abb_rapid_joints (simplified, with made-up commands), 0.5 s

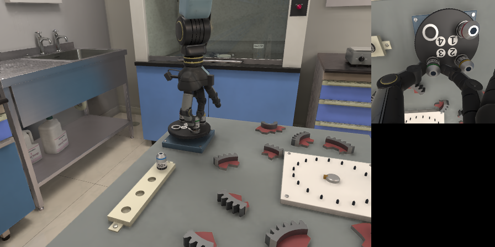R joints 11 62 -13 105 39 18 50, 627 -233 102, 0 -1 -100, -26 -96 1, 21, tips 0 -23 175, 30 126 156, 0 22 177, -30 126 155. Torso joints 901. Camera 463 552 428, 22 -89 -39, -97 -23 -3
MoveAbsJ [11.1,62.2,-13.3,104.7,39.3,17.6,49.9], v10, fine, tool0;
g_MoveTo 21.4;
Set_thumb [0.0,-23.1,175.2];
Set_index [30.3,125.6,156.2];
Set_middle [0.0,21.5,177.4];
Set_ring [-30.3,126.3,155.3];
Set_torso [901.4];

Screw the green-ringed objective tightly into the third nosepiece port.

MoveAbsJ [2.1,65.1,-24.7,104.4,59.9,25.0,93.1], v100, fine, tool0;
g_MoveTo 6.7;
Set_thumb [0.0,4.1,162.3];
Set_index [30.3,126.3,155.8];
Set_middle [0.0,-22.8,153.4];
Set_ring [-30.3,126.6,155.0];
